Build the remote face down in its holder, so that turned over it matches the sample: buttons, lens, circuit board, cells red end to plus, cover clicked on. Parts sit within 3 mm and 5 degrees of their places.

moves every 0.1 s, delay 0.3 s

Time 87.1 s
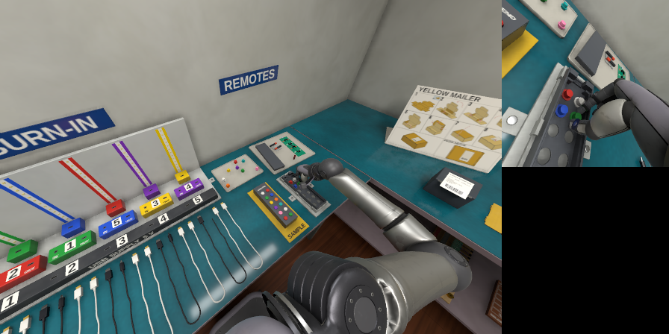C547 R551641360500600500468500595005t513525605i514549606m505537558r492535551e594597272 E464547

Ri500503500
hold
R499498499
R499494499
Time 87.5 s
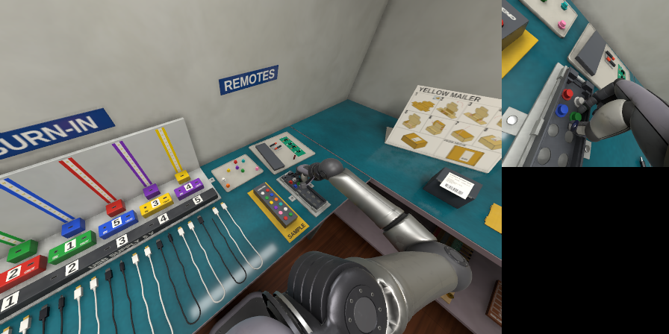C547 R551641360500600500468500595008t513523605i513552605m505537558r492535551e594597272 E464547

R499488499t500501500i500502501
R494481499i500501500m500500501r500500501
R486474499t500502500m500500502r500499502e499499507
R468474500500498500500i500499500m500499503r500499503
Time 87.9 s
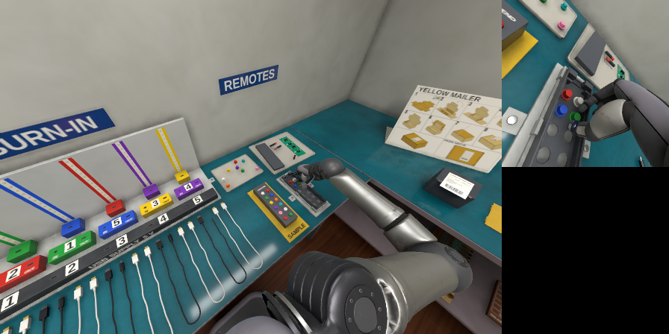C547 R551639360500600500468500595010t513523605i513554606m505537558r492535551e594597272 E464547

R448481500500493500500r500499503
R431489499500487499500m500500502
R421496498500481499500
R416498498500477500500m500501501
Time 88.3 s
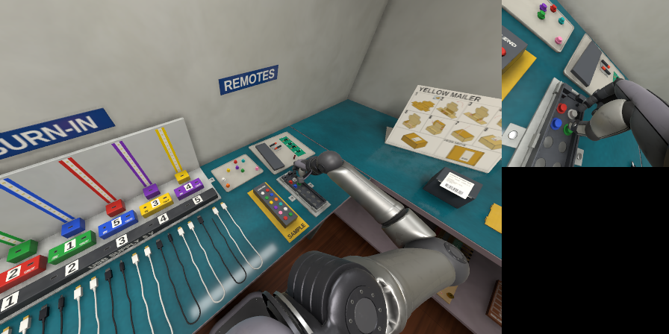C547 R542632360500600500466500594007t513525605i513554606m505536561r492534554e593595277 E464547

R414500498500475501500
R414500498500475501500
R414500498500475500500
R418501498500478500500
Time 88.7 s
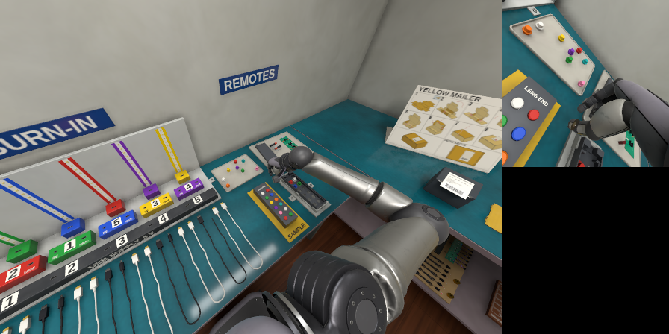C547 R515631359501600500444500583008t513525605i513553606m505537562r492534555e587584295 E464547

R423503498500482501500
R436508498500488501500
R453515498
R471516499
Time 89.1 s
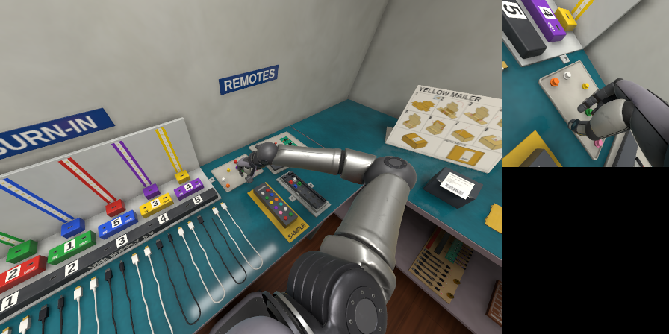C547 R487631359501600500424501565008t513525605i513553606m505537562r492534555e570568313 E464547

R486511499
hold
hold
hold
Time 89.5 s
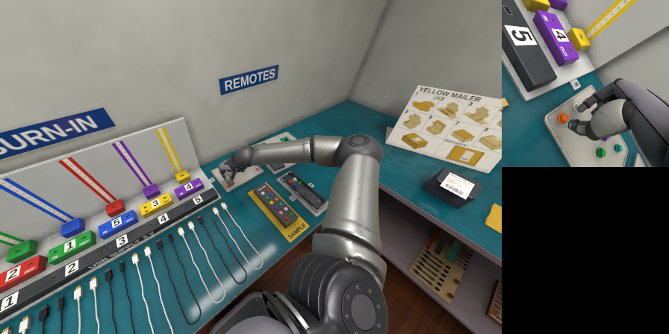C547 R475636359501600500421501561008t513525605i513553606m505537562r492534555e558564320 E464547

hold
hold
R501499499
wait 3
R500506499t500498500i499502500
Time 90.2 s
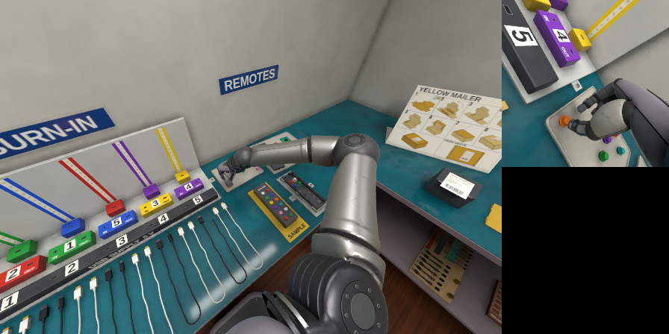C547 R475636359500600500421500561008t513525605i513553606m505537562r492534555e558564320 E464547

R500513498
R500518498
R500517499
R500512499
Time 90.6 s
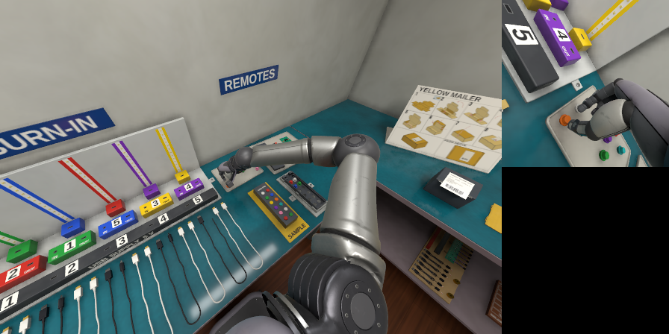C547 R475638358500600500421500561010t513524605i513555606m505537562r492534555e558565320 E464547

hold
hold
hold
hold
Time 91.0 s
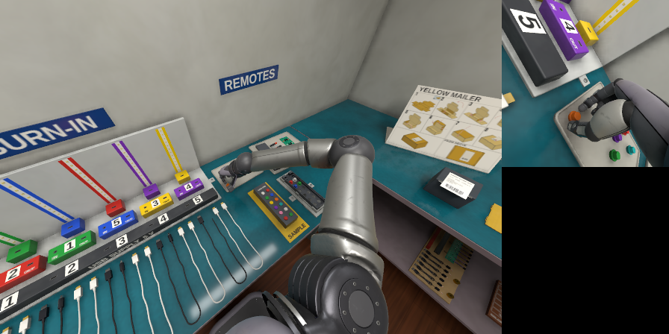C547 R475643358500600500421500561010t513523605i512555606m505537562r492534555e557566321 E464547

Rt500507500i501493500
hold
Rt500507499i501492499
Rt500503499
Rt501505498i501494498m500500499r500500499
Rm500500497r500500498
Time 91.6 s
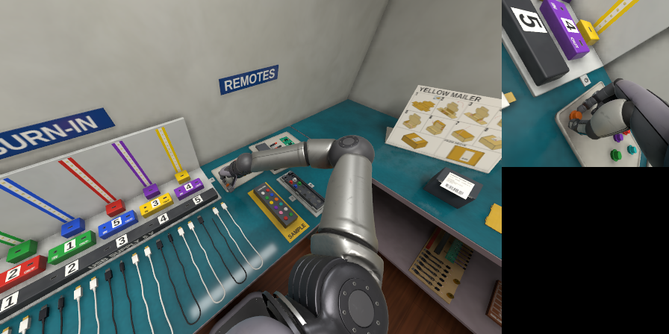C547 R475643358500600500421500561004t513527605i513551606m505537562r492534555e557566321 E464547

R501493499t500506498i501494498r500500497
R503480499m500500497
R514469498
R530465496t501505499r500501499
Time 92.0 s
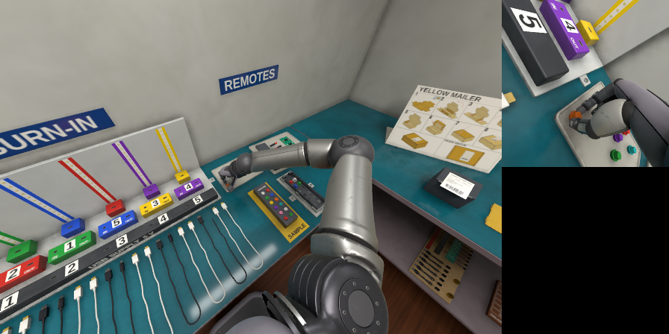C547 R475643358500600500421500561003t513528604i513549606m506537560r492534554e557566321 E464547

R548471494
R562482492
R570492491
R574498490e551555443
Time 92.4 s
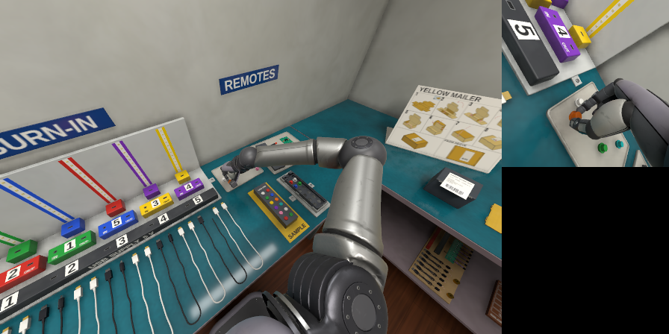C547 R482633358500600500421500561003t512528604i513549606m506537558r492534552e568567315 E464547

R575500490
R576500491
R577500491
R577500491
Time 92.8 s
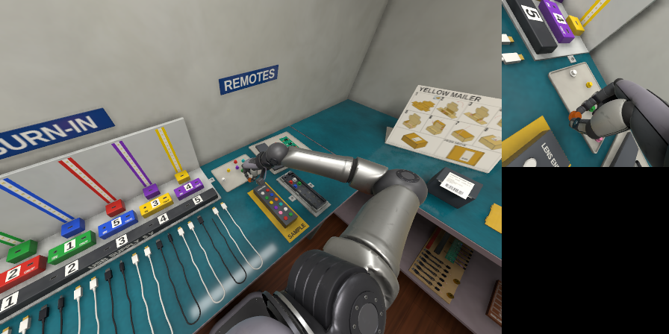C547 R505630355499600500421499561003t512528605i513549606m506537558r492535551e586584296 E464547

R573502492
R567504493
R554508494
R539513496e501511480
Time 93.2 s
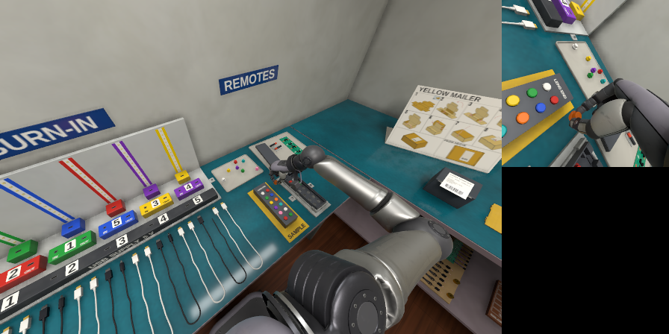C547 R531630353499600500421499561003t512528605i513549606m506537558r492535551e592596277 E464547

R523513497
R511509499
hold
hold
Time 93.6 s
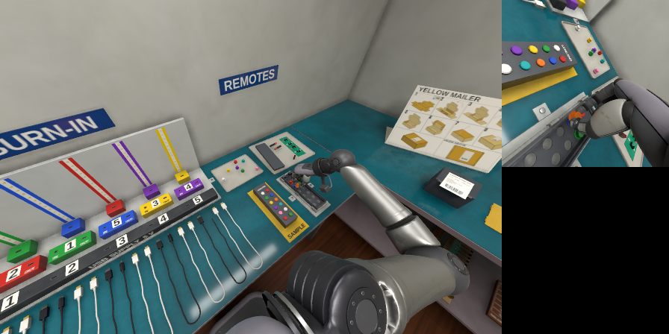C547 R548633351500600500421500561003t512528605i513549606m506537558r492535551e593600269 E464547

hold
hold
hold
hold
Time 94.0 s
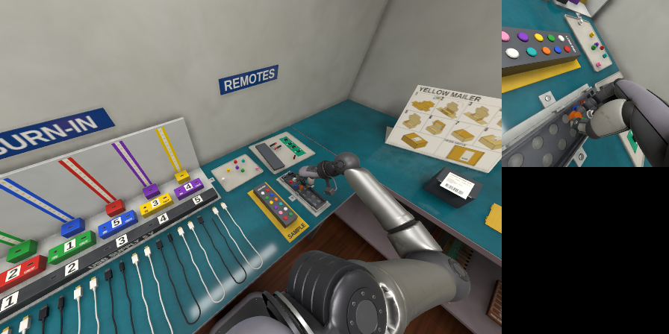C547 R550635350500600500421500561003t512528605i513549606m506537558r492535551e593601269 E464547

R498499501
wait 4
R498506500
R498513500
R498516500
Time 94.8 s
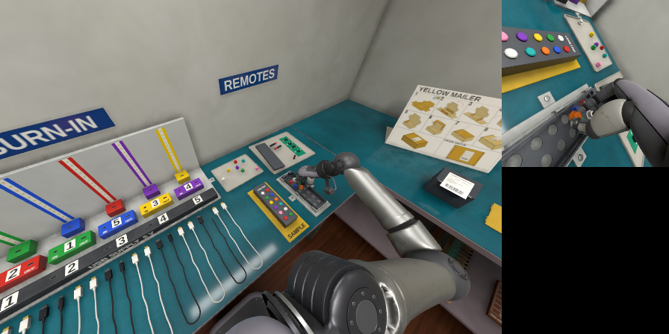C547 R550635351500600500421500561003t512528605i513549606m506537558r492535551e593600269 E464547

R499515500
hold
R499504500
R499501500
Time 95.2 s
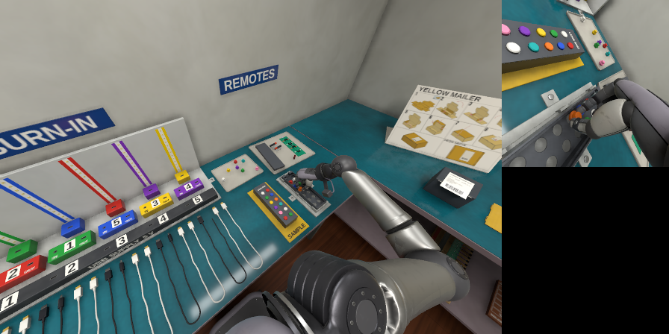C547 R550640351500600500421500561003t512528605i513549606m506537558r492535551e593601269 E464547

hold
hold
Rt501504499i500496499
Rt500501500i500499500
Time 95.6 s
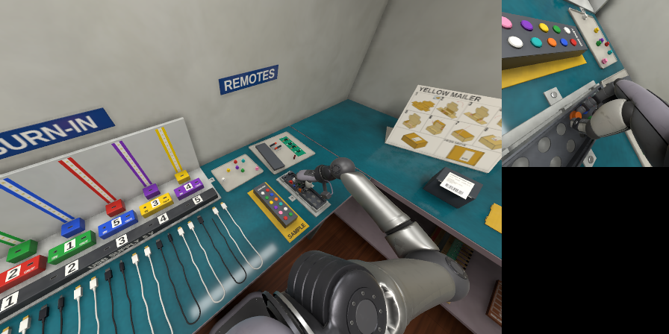C547 R550641351500600500421500561003t512528605i513549606m506537558r492535551e593601269 E464547

Rt500499500i500501500
Rt500498500i500502500
Rt500497500i500503500
hold
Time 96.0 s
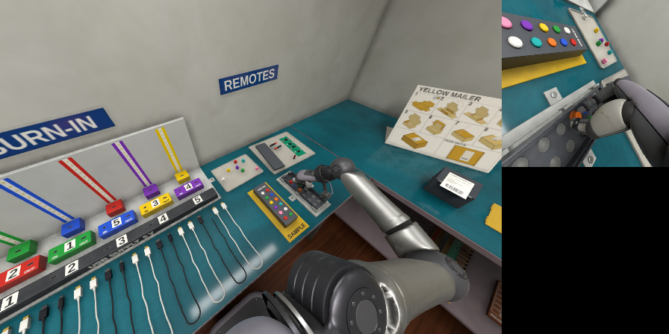C547 R550641351500600500421500561004t512527605i513549606m506537558r492535551e593601269 E464547

Rt500499500
hold
R499498500
R499492500
R498484500i499502500m500500501r500500501
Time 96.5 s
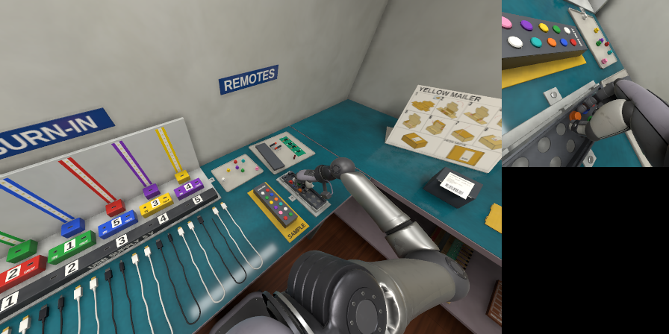C547 R550641351500600500421500561007t512525605i513552606m506537558r492535551e593601269 E464547

R492477502m500500502r500499502
R483474506r500499503
R466478513500503500500t500501500m500500502e497490526
R449485519500507500500r500500502e495486535
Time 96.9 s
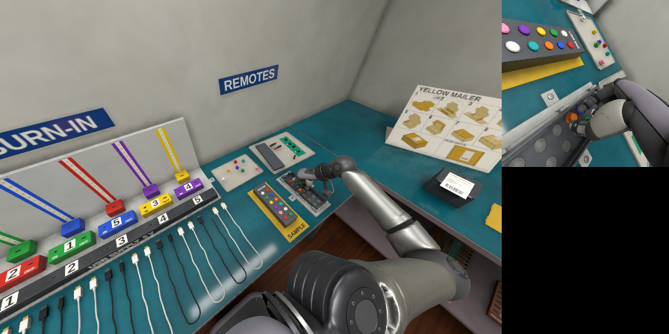C547 R549637351500600500421500561008t512525605i513553606m506537559r492534552e593600270 E464547

R436492524500513500500m500500502e491478546
R430496527500517500500e486469554
R427498528500520500500
R426499528501521501500
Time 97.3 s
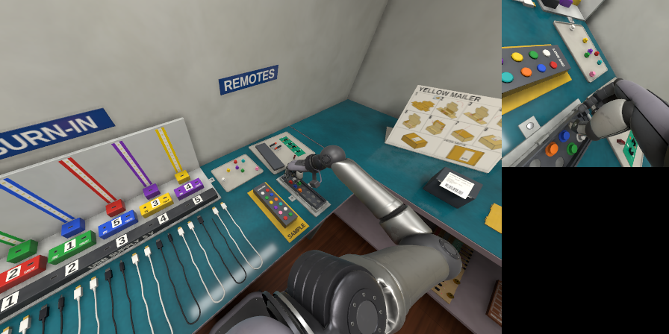C547 R535631357500600500425501566008t512525605i513554606m506537561r492534555e592595281 E464547

R426500528501521501500
R426500528501521501500
R426500528501521500500e428445558
R426500527501520500500e420458549
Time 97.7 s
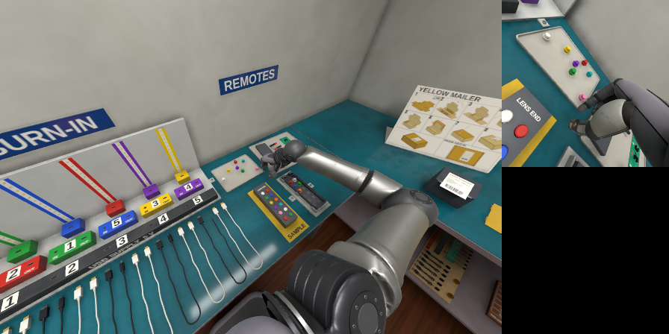C547 R510631367500600499443501582008t512525605i513554606m506537562r492534555e582579302 E464547

R430503525501516501500e422475538
R437506521501511501500e431488527
R453512515e447499518
R470516510e463503511
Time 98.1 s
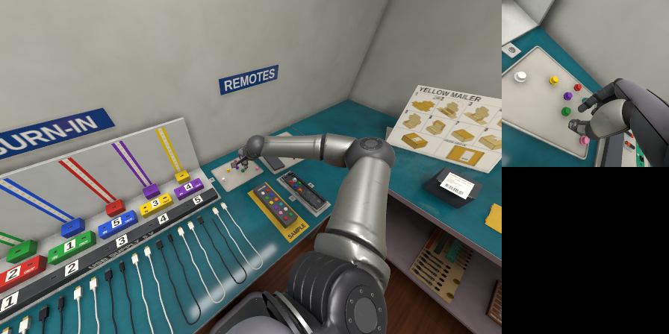C547 R486631376501600500463501593008t512525605i513554606m506537562r492534555e557562320 E464547

R485513505e479504506
Re492502502
hold
R500500498500500500500
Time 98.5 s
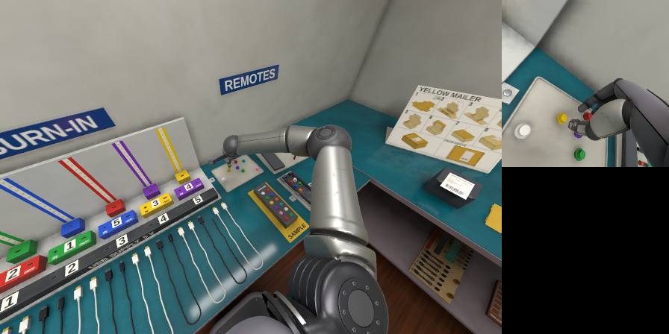C547 R474636381500600500468500595008t512525605i513554606m506537562r492534555e542562325 E464547

hold
hold
R500507498t500498500i500502500
R501514498
R501518498t500498500
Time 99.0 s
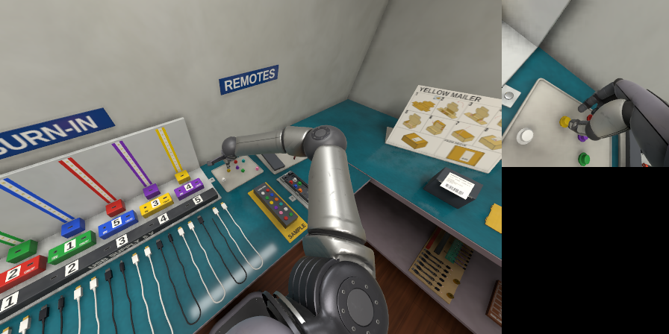C547 R473636381500600500468500595008t512525605i513554606m506537562r492534555e542562325 E464547

R501517498
R500511498
R500505499
hold
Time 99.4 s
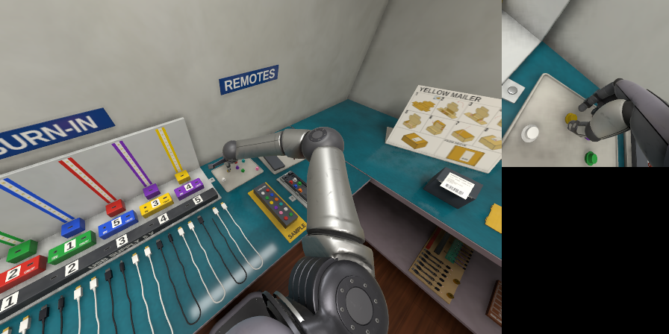C547 R474642380500600500468500595011t512523605i513556606m506537562r492534555e541564325 E464547

hold
hold
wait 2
R500499498
hold
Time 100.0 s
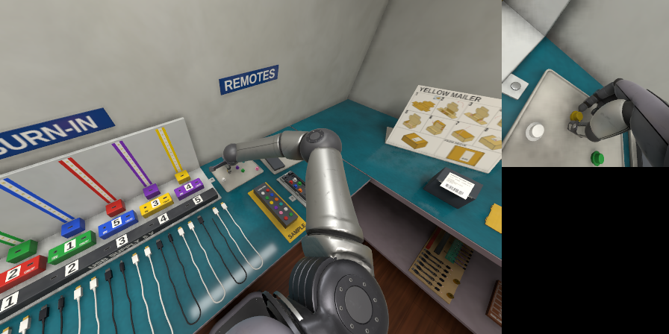C547 R474643380500600500468500595011t512523605i513556606m506537562r492534555e540565325 E464547

hold
R500498499
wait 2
R500499499
Rt501506500i501493500
hold
Rt500506500i500492500
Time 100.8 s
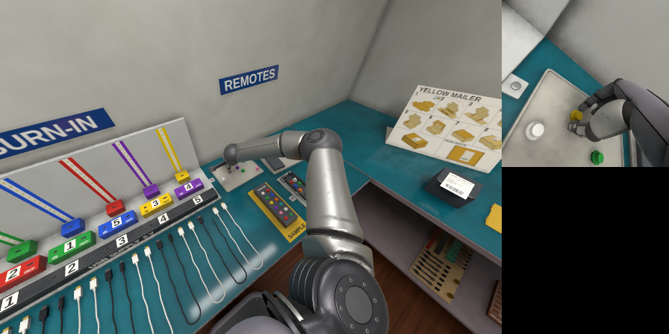C547 R474643380500600500468500595011t512523605i513556606m506537562r492534555e541565325 E464547

Rt500502499i500496499
Rt500505498i501493497m500499499r500500499
Rm500500497r500500498
R501492498t500507498i501494498r500500497
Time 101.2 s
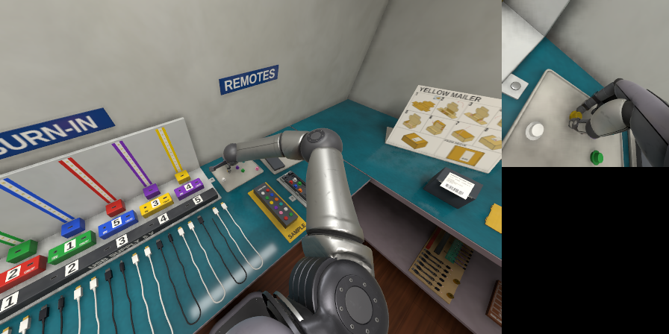C547 R474643380500600500468500595004t513527605i513550607m506537562r492534555e541565325 E464547

R504478497m500500497
R517467494
R536464488t501506499r500501498e547493485
R556472481e565504477
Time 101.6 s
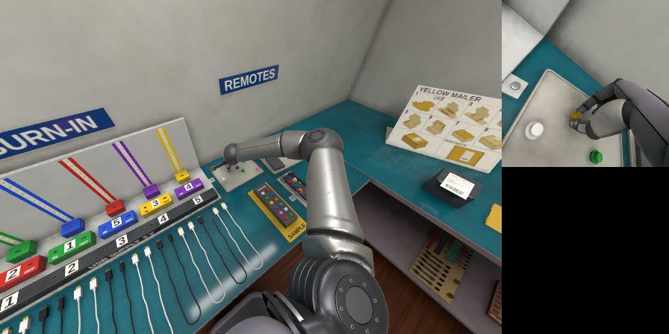C547 R474641380500600500468500595002t512528604i513549605m506537559r492534553e542563325 E464547

R570484476
R576493474
R577498472
R577500472
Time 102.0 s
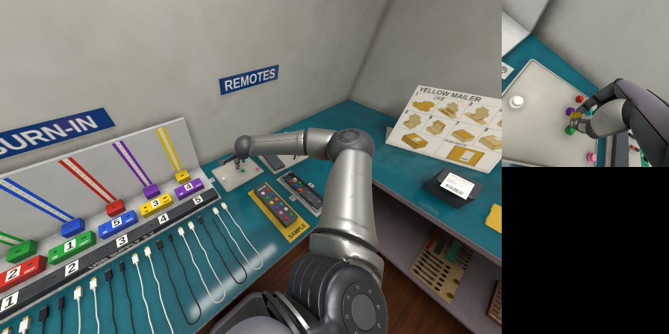C547 R491631375500600500468500595002t512528605i513549605m506537558r492535551e561563318 E464547

R578501471e553570430
R579500472
R580500473
R578501474
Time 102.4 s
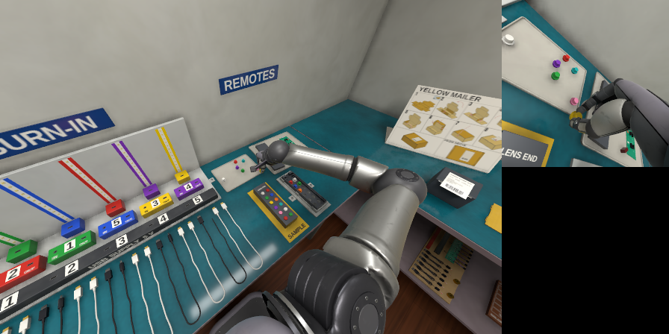C547 R517630366499600500468499595002t512528605i513549605m506537558r492535551e585583298 E464547

R574503476
R562508480
R545514485
R527514491
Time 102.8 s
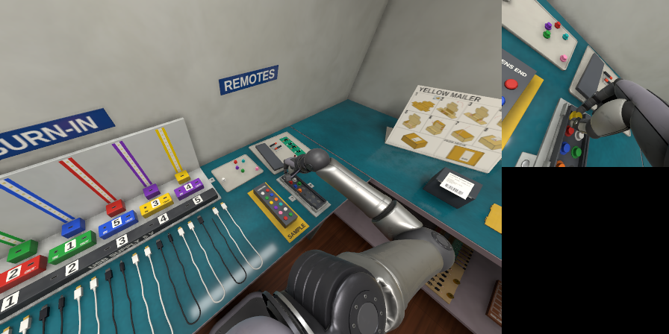C547 R543631358499600500468499595002t512528605i513549605m506537558r492535551e592599274 E464547

R512510496
Re499504497
R500501499
hold
